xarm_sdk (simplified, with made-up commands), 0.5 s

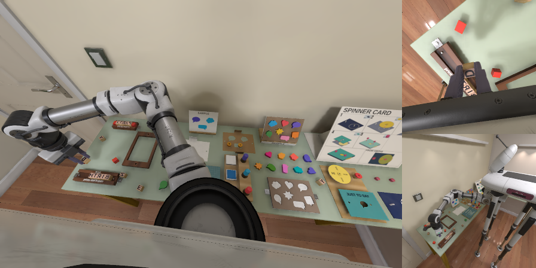R 424 528 88, 1 0 -100, 95 -31 1, 20. Base. Head 7 54. Camera 242 9 603, 58 7 -81, 12 -99 0
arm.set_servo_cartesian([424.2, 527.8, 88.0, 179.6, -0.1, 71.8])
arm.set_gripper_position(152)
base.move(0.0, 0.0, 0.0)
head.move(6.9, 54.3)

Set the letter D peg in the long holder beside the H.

arm.set_servo_cartesian([376.6, 521.1, 64.7, 179.7, 0.0, 90.8])
arm.set_gripper_position(0)
